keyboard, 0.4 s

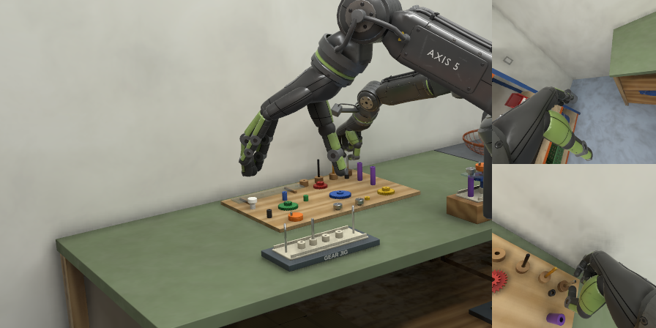R 250 613 2215, 0 100 1, -43 -1 90, 10, tips 17 29 106, 18 65 108, 7 44 74, -10 40 66, -21 39 60. L 50 292 1043, 0 100 0, 94 0 -34, 96, tips 15 12 123, 21 -106 124, 4 -106 125, -13 -107 122, -28 -104 102. Base. Camera 1517, -2 26 96, 100 6 0

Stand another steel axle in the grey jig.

R> f4 s1
